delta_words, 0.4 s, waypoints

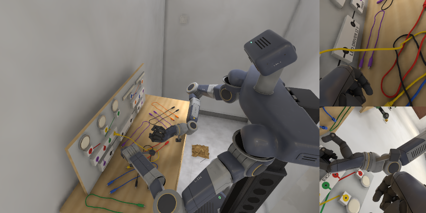R -38 648 658, -95 -19 26, -27 0 -96, 11, tips 17 29 106, 18 65 108, 6 43 74, -10 40 66, -21 39 60. L -144 824 592, -14 99 -3, 22 0 -98, 11, tips 17 -28 106, 18 -65 108, 7 -43 74, -10 -40 66, -21 -40 59. Base. Camera 878, 1 59 80, 100 -2 0

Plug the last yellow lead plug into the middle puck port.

R right 0 close 1t500500500i500500500m500500500r500501500l500499500 L left 8 down 5 near 2 ccw 2 open 1t500500501i500501500m500500500r500500500l500500500 B500500500
